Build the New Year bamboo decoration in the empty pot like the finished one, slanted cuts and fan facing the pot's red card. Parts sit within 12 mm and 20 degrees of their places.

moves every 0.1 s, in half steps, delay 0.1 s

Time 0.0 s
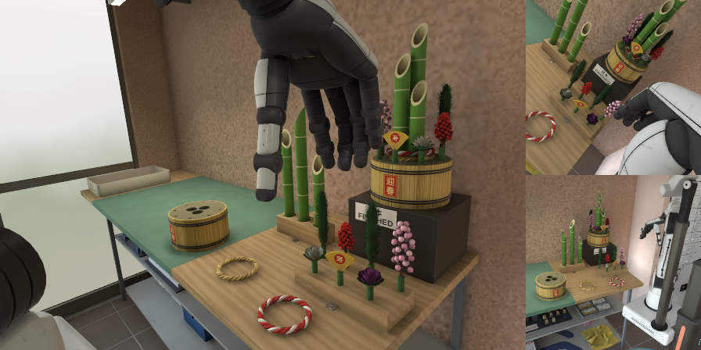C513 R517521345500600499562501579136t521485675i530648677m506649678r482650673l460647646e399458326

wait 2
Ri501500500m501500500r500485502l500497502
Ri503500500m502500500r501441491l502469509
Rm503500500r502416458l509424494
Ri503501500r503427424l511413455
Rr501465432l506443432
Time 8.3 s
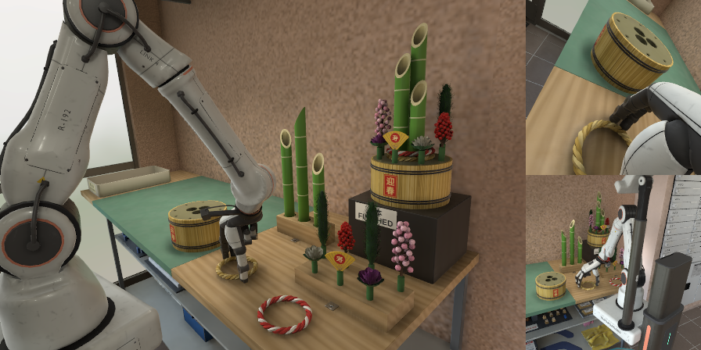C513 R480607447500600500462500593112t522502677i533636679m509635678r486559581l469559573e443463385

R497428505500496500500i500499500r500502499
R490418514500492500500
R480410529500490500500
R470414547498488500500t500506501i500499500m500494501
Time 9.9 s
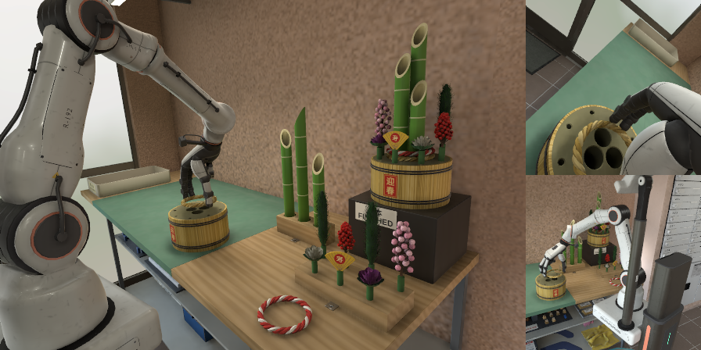C513 R446574499500600499434501575112t521502677i533635679m509635678r486561580l469559572e428462397

R490524516
R498520502
R502508498
Rt501507500m500495499
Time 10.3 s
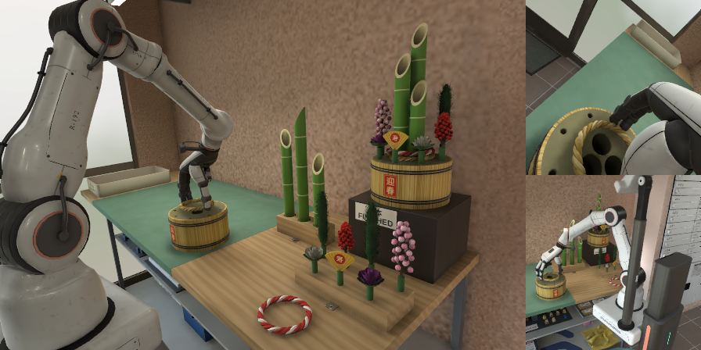C513 R444579503500600500433500574112t521502677i533635679m509635678r486561580l469559572e429464402

hold
hold
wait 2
R499498496
hold
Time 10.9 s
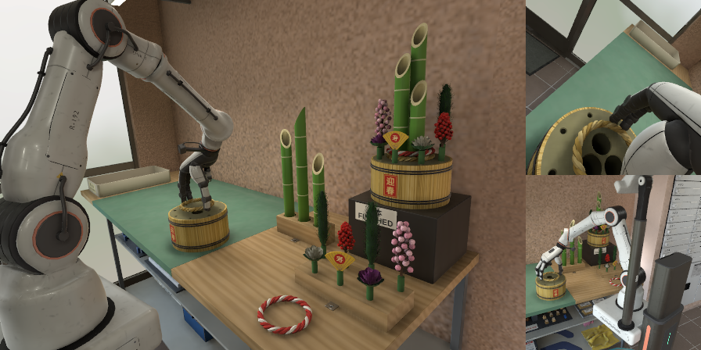C513 R444579503500600500433500574111t522503677i533636679m509635678r486561580l469559572e429464402

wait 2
R502502498498500500500
R504508497
R504508497498500500500
R502506498
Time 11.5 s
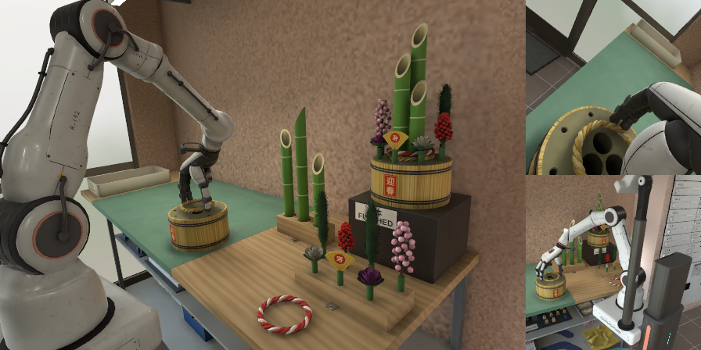C513 R444580503500600499433500574111t522503677i533636679m509635678r486561580l469559572e430465402

R500504498
R499504496
hold
hold
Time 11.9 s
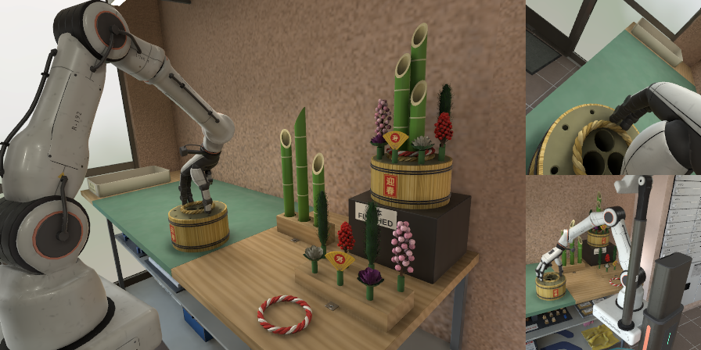C513 R444581503499600499433501574111t522503677i533636679m509635677r486561580l469559572e430465403

hold
Rt500503500m500497500
Rt500499500i500499500m500499500
Ri500501500m500501500
Rt500499500i500502500m500502500
Rt500499500i500504500m500503500
Rt500497500i500504500m500504500
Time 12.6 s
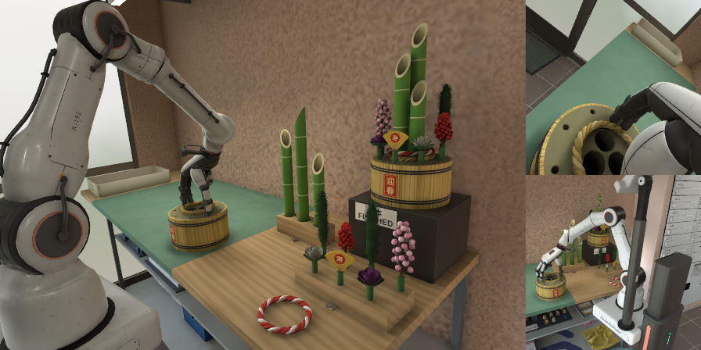C513 R444581502499600499433500574114t522501677i534637679m508636677r486561580l469559572e430465403

Rt500490500i500504500m500508500r500497504l501498505
Ri500505499m500508500r500496505l500498504
Rm501507500r500497509l501497508
Ri500501499r500499505l500499505
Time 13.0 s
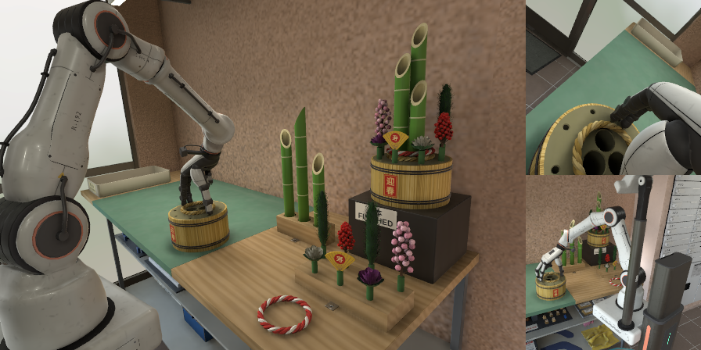C513 R444581502499600499433500574129t522492677i534642679m509643677r486558583l469557575e430465403

R500486498t499500500i500499500m501502501r500500504
R500464498r500500503l500500502
R500448498m500497500l501500502
R500444498r500500503l501500502
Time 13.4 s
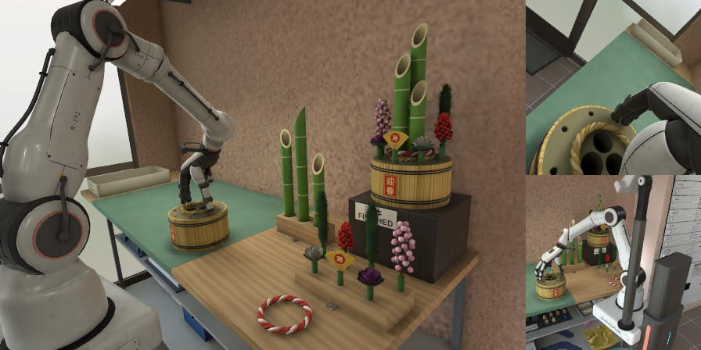C513 R444578503499600499433500574133t521491677i534643678m510647678r486557589l469556581e429464402

R505454493m499496500r500500503l501500503
R511472478500502500500r500500503
R524486458500506500500t500497500i500503500m500502500
R539494436500508500500m500503500
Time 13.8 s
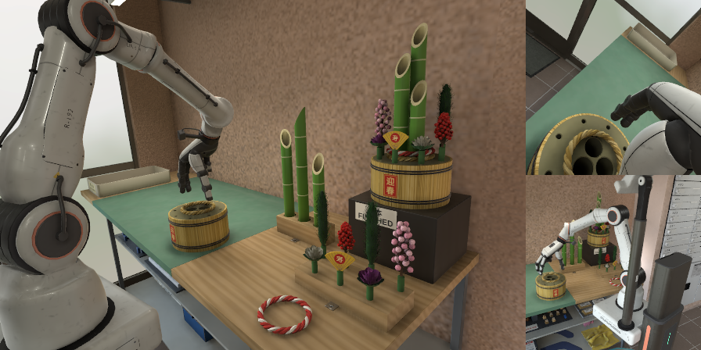C513 R445569501500600499433501575131t521491677i534643678m509643678r486557593l470556584e428462397

R551498420500512500500
R556502411500514500500
R555506409498516500500
R557510407498516500500
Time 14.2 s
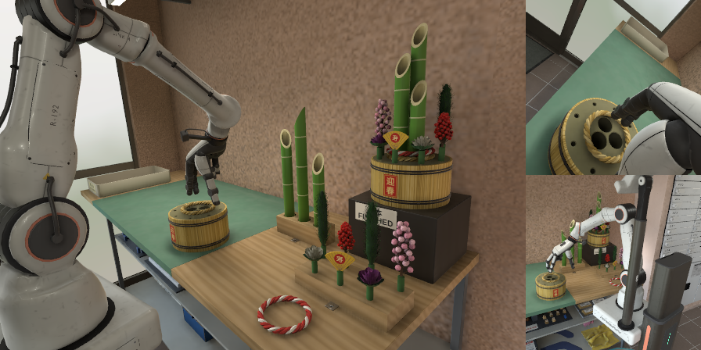C513 R455569485500600500440499580136t521488676i534646678m509646678r486557594l470556584e426459387

R559510404498516500500
R557510407498518498500
R557514407496518499500
R557516407496518499500
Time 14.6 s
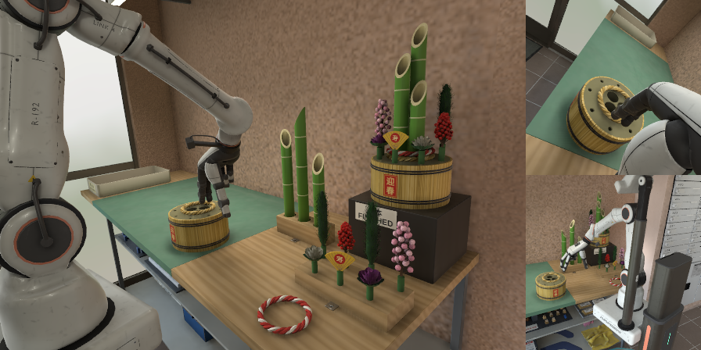C513 R467571465499600501451499587136t521488676i534646678m509646678r486557594l470556584e423456377

R556516411496518499500
R557516409498520498500
R557516409498520498500
R557518409496518499500
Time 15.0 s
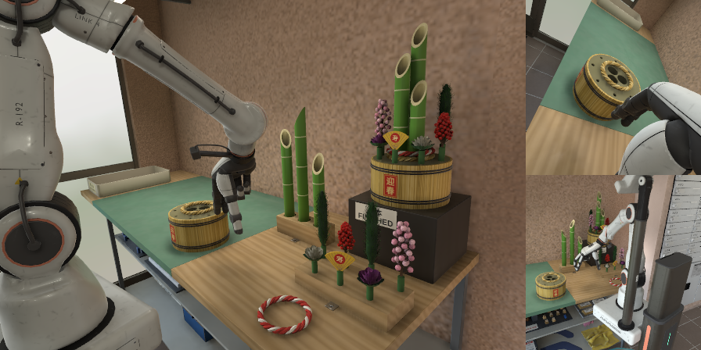C513 R479574445499600501464499593136t521488676i534646678m509646678r486557594l470556584e421456372

R556522411496518499500
R557524409496518499500
R557524409498518498500
R558526411498518498500
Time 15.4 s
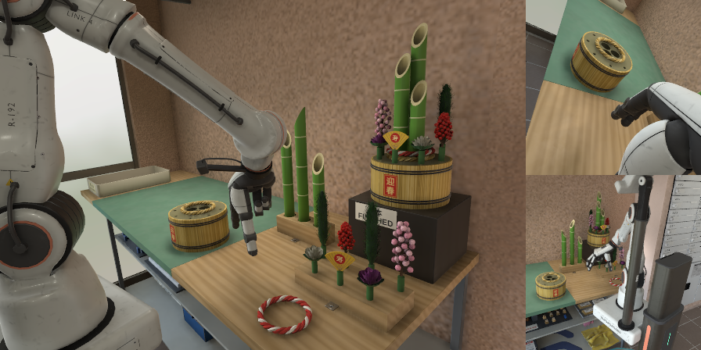C513 R491579426499600501477499597136t521488676i534646678m509646678r486557594l470556584e423456370

R556532411496516499500
R556536413496514499500
R549542422496512499500
R543548433496512499500
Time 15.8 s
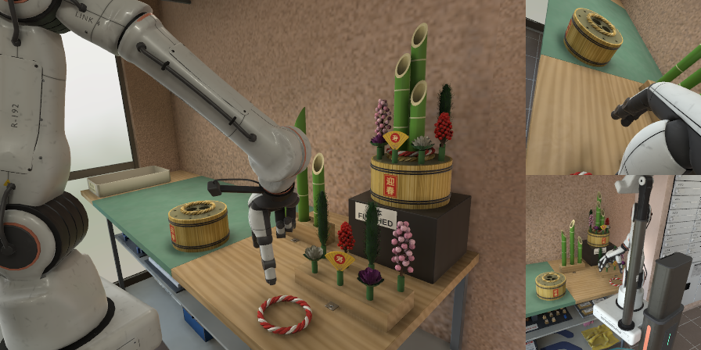C513 R502585407499600501489499599136t521488676i534646678m509646678r486557594l470556584e432457368

R528546454498508498500
R515544476498504498500
R505530491498502498500
R502514498
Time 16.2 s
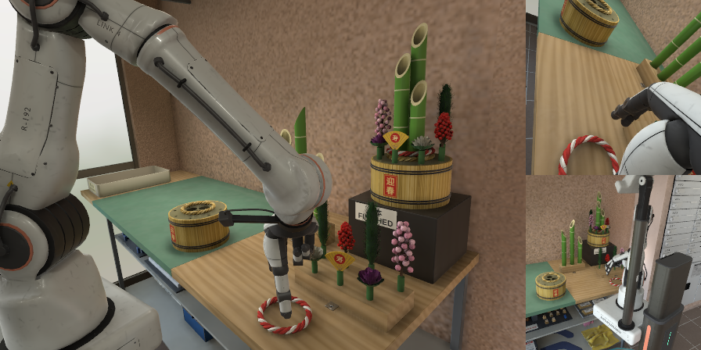C513 R509595396499600501496499600136t521488676i534646678m509646678r486557594l470556584e442460365

R500502500
hold
hold
hold
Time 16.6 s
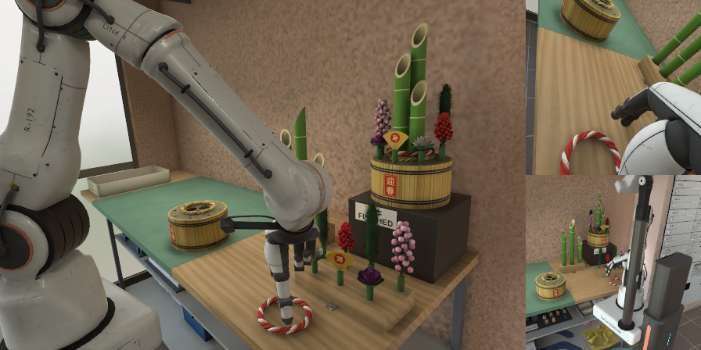C513 R509597396499600500496500600136t521488676i534646678m509646678r486557594l470556584e443461365

hold
R498500502
hold
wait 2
R498510498
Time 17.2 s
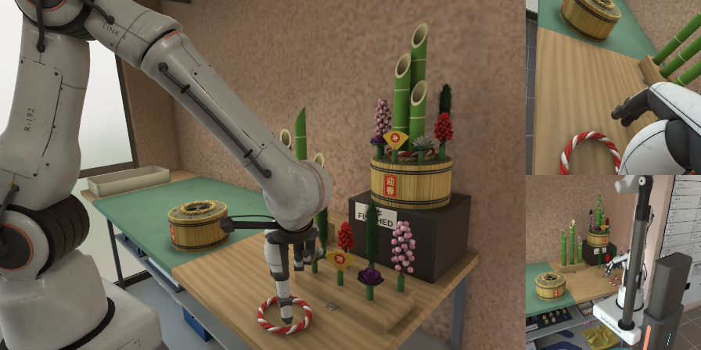C513 R509597396500600500496500600136t521488676i534646678m509646678r486557594l470556584e443461366

R498524498
R498542498
R498552500t500503500i500499500m500497500
R500542500t500509500i500493500m500492500
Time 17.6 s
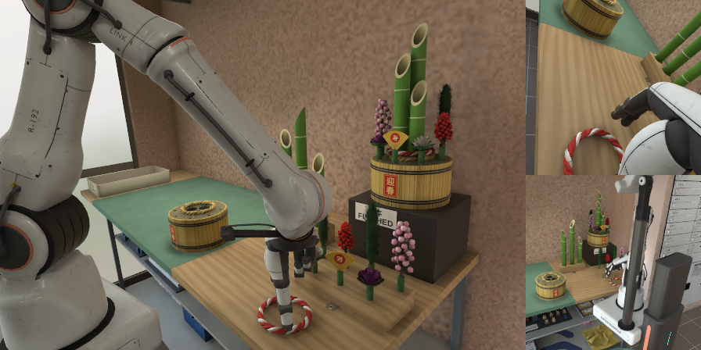C513 R509602396499600500496500600136t521488676i534646678m509646678r486557594l470556584e446462365

R500522500t500512500i500489500m500488500
R498510500t500511500i500489500m500488500
R498506500t500505500i500496500m500495500
R498504500t500501500i500496500m500501500
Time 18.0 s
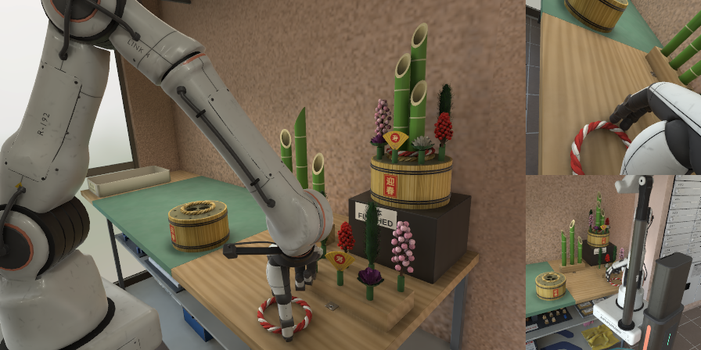C513 R509609396499600500496500600114t521499676i533635678m509635678r486557594l470556584e452465365

Rt500506501i500501500m500499500r500500499
Rt500510501i500498500m500497500r500500496l500500497
Rt500511501m500496500l501500496
Rt500509501i500497501r500500496l501501496
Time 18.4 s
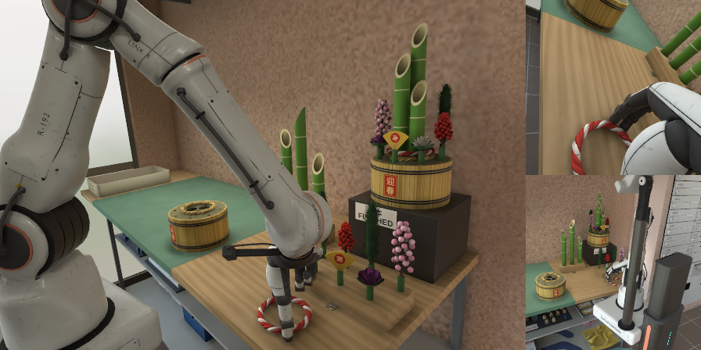C513 R509609396500600500496500600113t521500677i534634678m509634678r486557593l470556584e452465365

Rr500500496l501501496
Rr500500496
Rr500501496l500501497
Rr499501496l500501497
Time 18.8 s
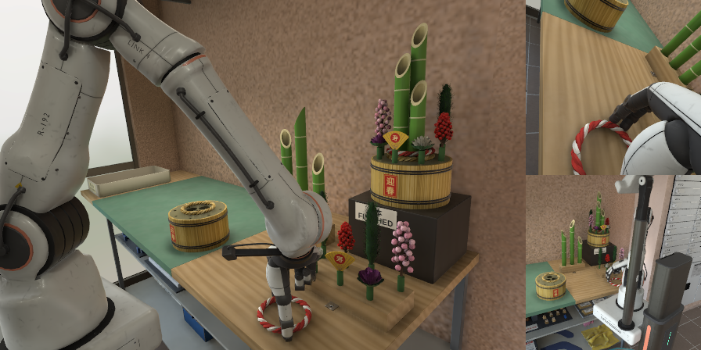C513 R509609396500600500496500600112t521501677i534634679m509634678r486557587l470557578e452465365

hold
R498498500r499501496l500501497
R498478500
R498454500m500495500r500501497l500501497
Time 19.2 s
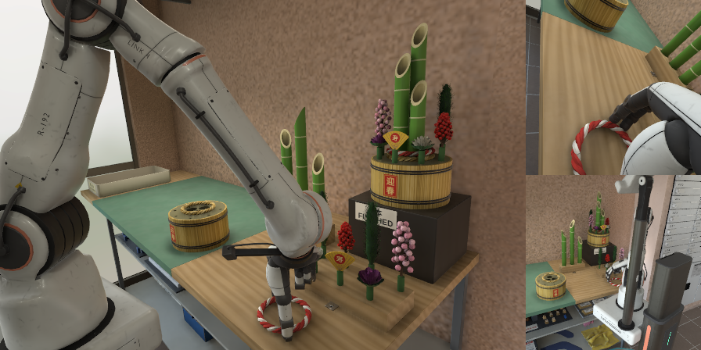C513 R509609396500600500496500600112t521501677i534634679m509635678r486558583l469558575e451465365

R495442509500498500500r500502498
R487442522500496500500
R472442545500492500500
R457442567500488500500
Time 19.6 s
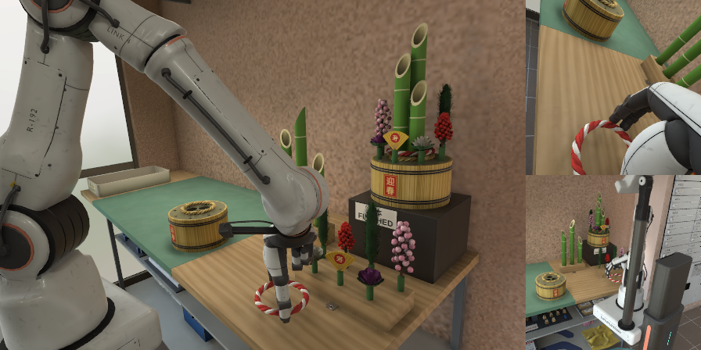C513 R508598399500600500494500600112t521501677i534634679m509635678r486560580l469559572e443461366

R447446581500486500500
R444452587500484502500
R444458587500482502500
R444462589502482502500
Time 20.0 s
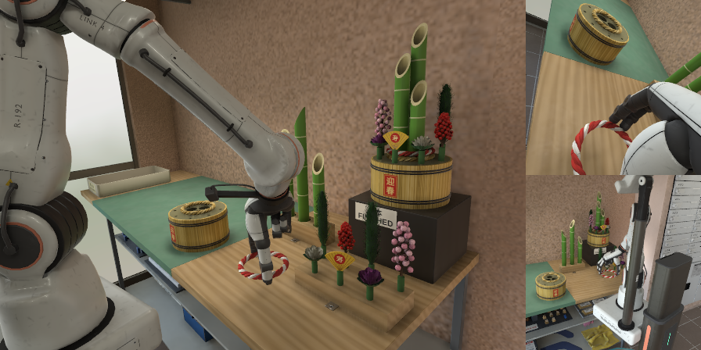C513 R498587415501600499485501599112t521501677i534634679m509635678r486560580l469559572e429457370

R442464589502482502500
R443466591502482502500
R443468591503482504500
R443470593505482503500
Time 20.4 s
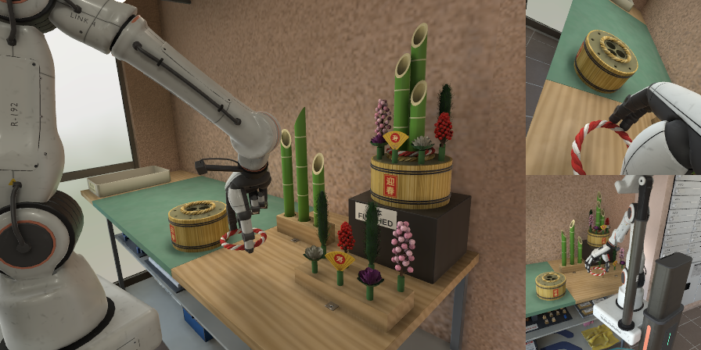C513 R486579434501600498471502596112t521501677i534634679m509635678r486560580l469559572e422456371

R441472594504480501500
R441474594504480501500
R441478592504480501500
R443480591502482502500
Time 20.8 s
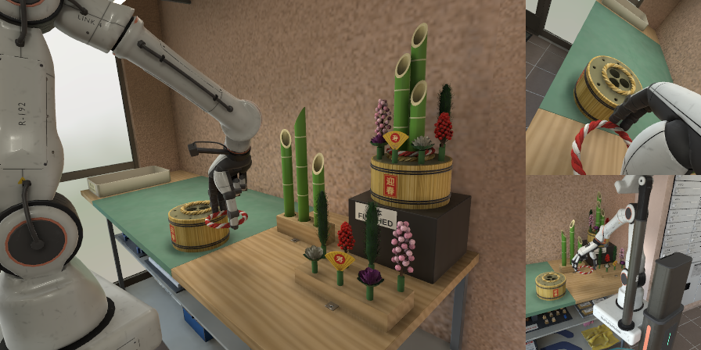C513 R474573455501600499457502591112t521501677i534634679m509635678r486560580l469559572e421456374

R441480594503482504500
R443482593505482503500
R443488593504484501500
R441492594504484501500
